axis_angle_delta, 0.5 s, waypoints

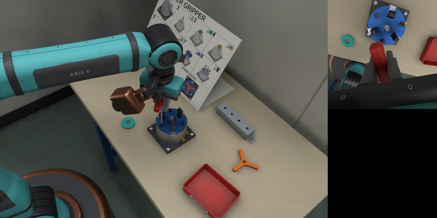R 550 -33 185, 1 1 -100, 64 -77 0, 17. Camera 324 -507 840, 27 55 -79, 90 -44 0

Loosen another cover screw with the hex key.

position: 0.0 0.0 -0.8; rotation: -0.13 0.12 0.98 2.0; gripper: 0.1
